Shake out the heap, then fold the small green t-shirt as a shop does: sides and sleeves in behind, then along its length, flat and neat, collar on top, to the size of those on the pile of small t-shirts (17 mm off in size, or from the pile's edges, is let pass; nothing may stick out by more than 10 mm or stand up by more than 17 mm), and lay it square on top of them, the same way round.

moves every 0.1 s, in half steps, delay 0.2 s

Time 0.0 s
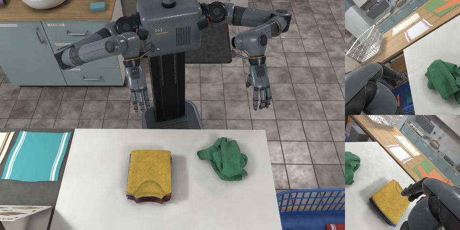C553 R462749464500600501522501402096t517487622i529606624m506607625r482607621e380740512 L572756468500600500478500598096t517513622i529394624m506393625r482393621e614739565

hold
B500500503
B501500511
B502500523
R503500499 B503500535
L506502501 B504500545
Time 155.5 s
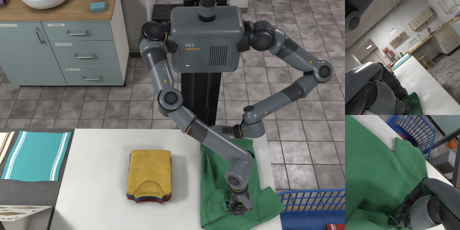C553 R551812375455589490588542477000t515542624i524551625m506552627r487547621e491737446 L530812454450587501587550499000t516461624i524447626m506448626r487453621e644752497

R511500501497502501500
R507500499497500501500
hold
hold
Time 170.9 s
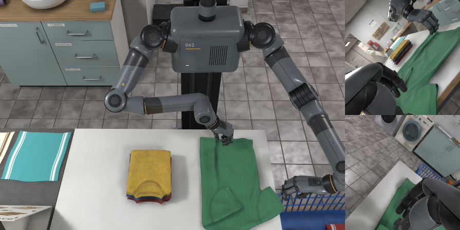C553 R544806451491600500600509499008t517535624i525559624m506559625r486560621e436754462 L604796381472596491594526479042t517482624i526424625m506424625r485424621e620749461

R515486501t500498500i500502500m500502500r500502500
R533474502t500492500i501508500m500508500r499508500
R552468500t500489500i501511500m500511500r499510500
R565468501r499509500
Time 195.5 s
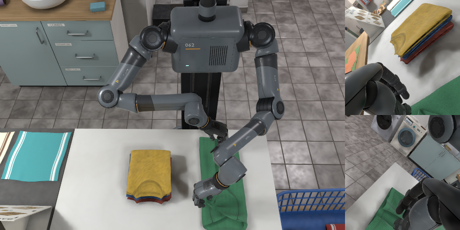C553 R539803448500600499600500499008t517535624i525559624m506559624r486560621e428756470 L522802380509599490599492509008t517465624i525441625m506441625r486441621e590762457

R500500496 B499500500
R500500491 B497500500
R499500488 B494500500
R500500484 B491500500
R501498480 B489500500
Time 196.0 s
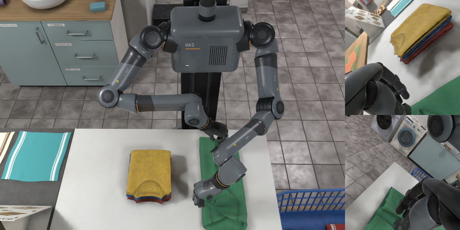C553 R539803448500600500600500499008t517535624i525559624m506559624r486560621e429756470 L522802381509599491599492509008t517465624i525441625m506441625r486441621e590762457

R501498478 B488500500
R499500472 B486500500
R500500470 B485500500
R500500470 B485500500
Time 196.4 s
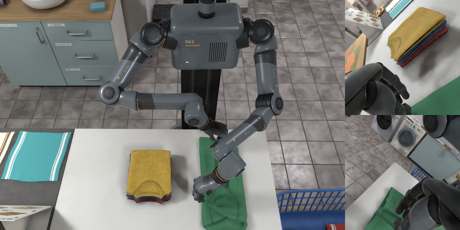C553 R539803448500600500600500499008t517535624i525559624m506559624r486560621e429755473 L522802386509599490599492509008t517465624i525441625m506441625r486441621e590762462

R500500470 B485500500
R500500470 B486500500
R500500475 B487500500
R499500477 B488500500
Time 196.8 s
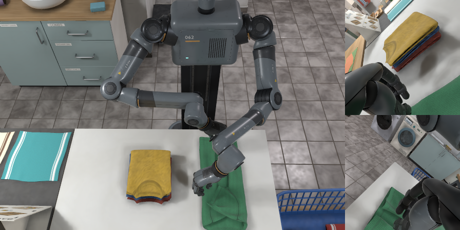C553 R539803448500600500600500499008t517535624i525559624m506559624r486560621e431754477 L522802393509599490599492509008t517465624i525441625m506441625r486441621e590762469

R500500479 B490500500
R501498485 B492500500
R499500488 B494500500
hold
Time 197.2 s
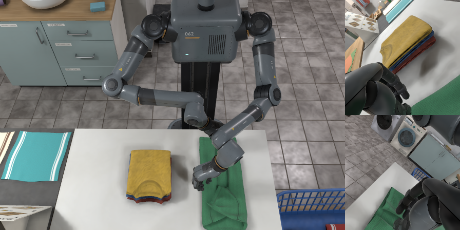C553 R539803448500600499600500499008t517535624i525559624m506559624r486560621e432753480 L522802397509599490599492509008t517465624i525441625m506441625r486441621e590762474

hold
hold
hold
R500500500
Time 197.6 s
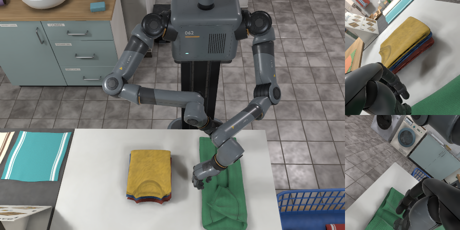C553 R539803448500600499600500499008t517535624i525559624m506559624r486560621e433753482 L522802398509599490599492509008t517465624i525441625m506441625r486441621e590762475

hold
hold
hold
hold
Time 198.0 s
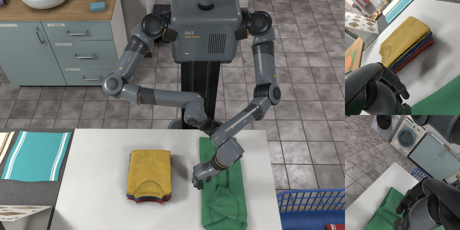C553 R539803448500600499600500499008t517535624i525559624m506559624r486560621e433753481 L522802398509599490599492509008t517465624i525441625m506441625r486441621e590762475

R500490500e500490500 L500490500e500490500
R500476500e500476500 L500476500e500476500
R500468500e500468500 L500466500e500466500
R499472502e500472500 L501472503e500472500
R499486502e500484500 L501486503e500486500
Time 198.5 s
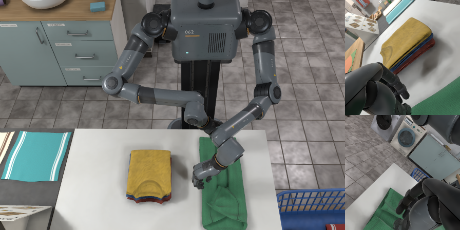C553 R539800448500600499600500499008t517535624i525559624m506559624r486560621e433750481 L522799398509599491599492509008t517465624i525441625m506441625r486441621e590759475

L500498500
R501500498
hold
hold
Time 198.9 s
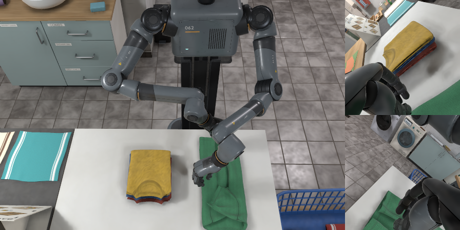C553 R539797448500600499600500499008t517535624i525559624m506559624r486560621e433746481 L522796399509599491599492509008t517465624i525441625m506441625r486441621e590756475

R495496502501504498500t500498500i500502501m500502500r500502500 L506494506499496502500t500502500i500498500m500498500r500498500
R489494503499508497500t500492500i501508501m500508500r499507500 L511492508501492503500t500508500i501493500m500492500r499493500
R486494506499512497500t500487499i501513500m500513500r499510500 L516490513500490504500t500513500i501488500m500487500r499487500
R484492505500514496500t500483500i502517500m500515500r499514500 L521490516499488506500t500517500i502484500m500485500
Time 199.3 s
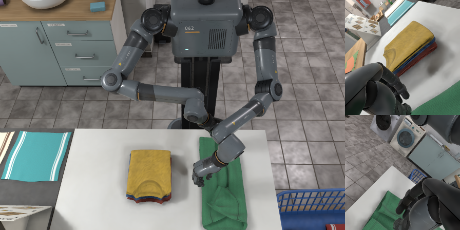C553 R538796448500600500600500498008t517534624i525559624m506559624r486560621e432746482 L522795399509599490599492510009t517466624i525440625m506441625r486440621e590756476

R479492505500516496500t500482500i502518500m500516500r499516500 L525488520499484506500t500518500i502482500m500484500r499487501
R477492506498520495500t500481500i502518500m500518500r498520500 L526488523501482507500t500518500i502482500m500482500r498483500
R475492509499522493500t500481500i502518500m500519500r498519500 L529488527501480507500t500519500i502482500m500481500r498480500
R475492509500524491500t500482500i501515500m500520500r498517499 L530488532500478509500t500519500i502483500m500481500r498480499
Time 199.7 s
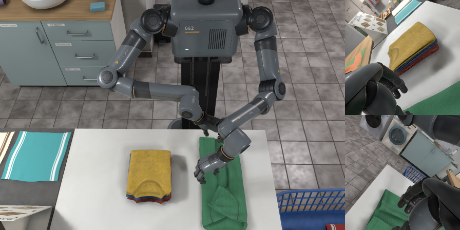C553 R534795448503600499599497487042t517518624i526577625m506575625r485575621e427747486 L527793402506599491598496519042t517482624i526424625m506425625r485427621e596760481

R473494508500526491500t500486499i501511500m500515500r499513500 L533490536500478509500t500515499m500485499r499486500
R474496511499526493500i501507500r499509500 L534492538500478509500i501493500m500491500r499490500
R476498510499526493500i500505500 L534494538500476509500i500496500
R481498510499526493500t500498500 L533496540501476512500m500499500
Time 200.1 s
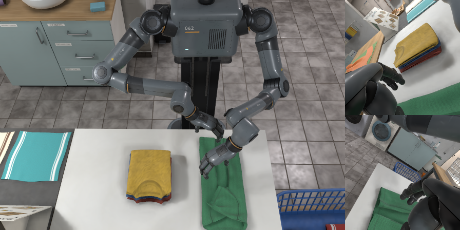C553 R529793450509600498595491469086t517495624i528597625m506599625r483597621e420748496 L533790409500600491594503535087t516505624i528402625m506402625r483404621e603767490

R484498509499526493500 L532498542501476512500
R487500511499526493500 L531498544500476509500
R490500510499528493500 L530500546500476509500
R493500512498526492500 L529502547500476509500
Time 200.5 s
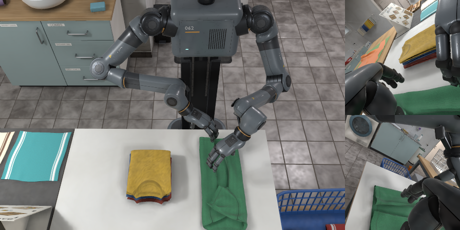C553 R524793452514599496586485451094t517491623i529602625m506602625r483601621e416752506 L540789417494599490585511552094t516508623i529398625m506398625r483399621e609773504

R495504513497526494500 L529502547500476509500
R498506512494526494500 L528502549500478509500
R498510512494526494500 L527506551497478510500e494514588
R497512514495526493500 L526512553497476510500
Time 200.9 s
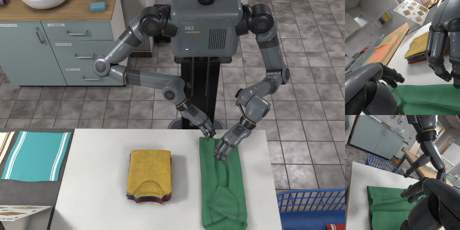C553 R523793455519598491574480435094t517492623i529602625m506602625r483602621e417758518 L547789428489599488573517566094t516508623i529398625m506398624r483399621e612777520

R496516516495528493500 L525518556497476510500
R498518517494528494500 L523524560495476509500
R499518515496526495500 L524530561495478509500
R500520513496524495500 L524532561495478509500
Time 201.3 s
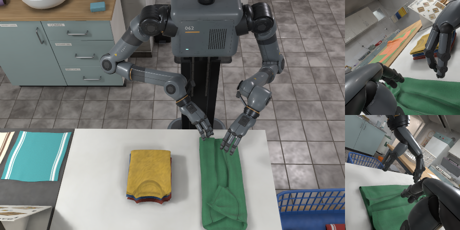C553 R522796457521596483558474423094t517492623i529602625m506602625r483602621e422766532 L553791439483597483558524578094t516508623i529398625m506398624r483399621e610779541

R501520512496522495500 L520534556495480509500
R501520512496520495500 L516532551496482507500
R499518511496518495500 L515528544497484505500
R500516509497516496500 L513524539497488505500
